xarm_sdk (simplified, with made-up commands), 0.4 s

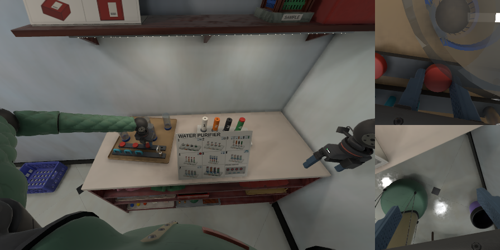R 438 -500 316, 0 0 -100, 0 -100 0, 110. L 626 345 46, 0 0 -100, -4 -100 0, 36. Base. Head 7 47. Camera 139 8 819, 67 8 -74, 12 -99 0
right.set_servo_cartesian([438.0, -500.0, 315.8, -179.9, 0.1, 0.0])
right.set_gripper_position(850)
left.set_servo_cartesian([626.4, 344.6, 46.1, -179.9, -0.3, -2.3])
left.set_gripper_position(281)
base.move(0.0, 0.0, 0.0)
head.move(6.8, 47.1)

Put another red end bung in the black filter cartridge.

right.set_servo_cartesian([437.2, -499.6, 316.3, -180.0, 0.1, 0.0])
left.set_servo_cartesian([636.9, 312.3, 121.8, -180.0, 0.2, -1.8])
left.set_gripper_position(196)
